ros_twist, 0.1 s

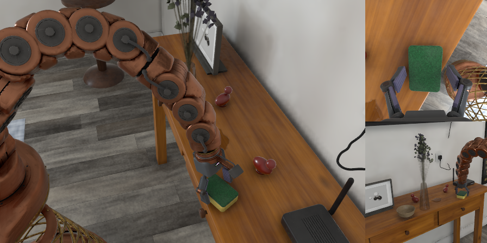R 342 -532 27, -4 -29 -96, -96 28 -5, 84. Camera -174 -691 793, 64 34 -69, 47 -88 1

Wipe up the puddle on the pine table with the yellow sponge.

twist: {linear: {x: -0.011, y: -0.002, z: -0.009}, angular: {x: 0.00, y: 0.00, z: 0.00}}
gripper: {position: 0.084}
